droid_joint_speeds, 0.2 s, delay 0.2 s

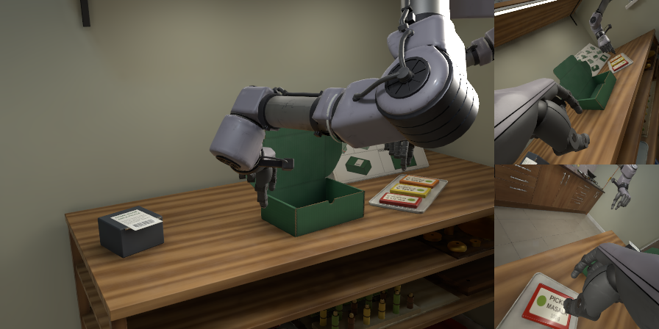R joints -43 54 118 81 -54 -81, 182 -351 128, -1 0 -100, 9 100 0, 22, tips 15 21 124, 23 72 126, 5 44 74, -11 40 66, -27 38 59. L joints -27 43 120 92 -54 -71, 298 241 198, 13 -35 -93, -31 87 -37, 21, tips 15 -21 124, 23 -72 125, 5 -44 74, -11 -40 66, -27 -38 59. Torso joints 611. Base. Camera -186 1062 525, 52 -81 -27, -84 -53 -3

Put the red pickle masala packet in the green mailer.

[0.02, -0.02, 0.00, -0.01, -0.02, 0.00, 0.77, 0.000, 0.000, 0.000, 0.000, 0.000, 0.000, 0.000, 0.000, 0.000, 0.000, 0.000, 0.000, 0.000, 0.000, 0.000, 0.01, 0.00, -0.01, 0.00, 0.00, 0.00, 0.78, 0.000, 0.000, 0.000, 0.000, 0.000, 0.000, 0.000, 0.000, 0.000, 0.000, 0.000, 0.000, 0.000, 0.000, 0.000, 0.000, -0.084, -0.061, 0.23]
